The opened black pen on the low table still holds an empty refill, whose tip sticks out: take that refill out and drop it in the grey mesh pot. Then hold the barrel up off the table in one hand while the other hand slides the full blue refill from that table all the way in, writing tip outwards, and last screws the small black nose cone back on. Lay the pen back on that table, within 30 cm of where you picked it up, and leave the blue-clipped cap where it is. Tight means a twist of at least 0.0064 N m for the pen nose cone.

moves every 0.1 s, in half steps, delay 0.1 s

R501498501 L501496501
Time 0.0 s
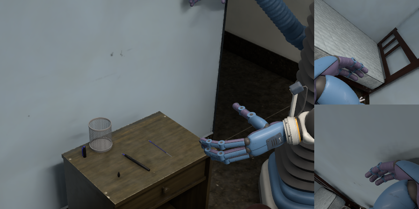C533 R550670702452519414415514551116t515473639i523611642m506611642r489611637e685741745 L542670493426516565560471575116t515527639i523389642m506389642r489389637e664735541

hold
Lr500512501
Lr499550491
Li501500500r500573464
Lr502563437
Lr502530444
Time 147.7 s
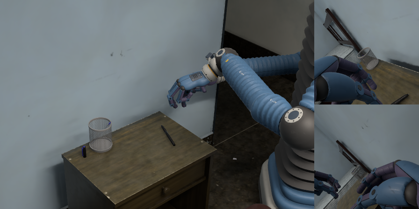C533 R545746663483499401401500517024t515522644i524561642m506561642r491532570e696742740 L525739626473596511591522535022t515477644i524440642m506440642r491468571e598682511

hold
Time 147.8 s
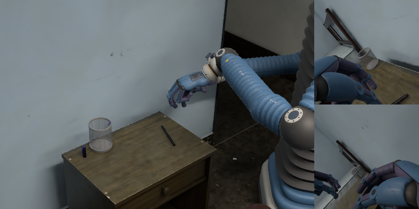C533 R545746663483499401401500517024t515522644i524561642m506561642r491532570e696742740 L525739626473596511591522535022t515477644i524440642m506440642r491468571e598682511

done
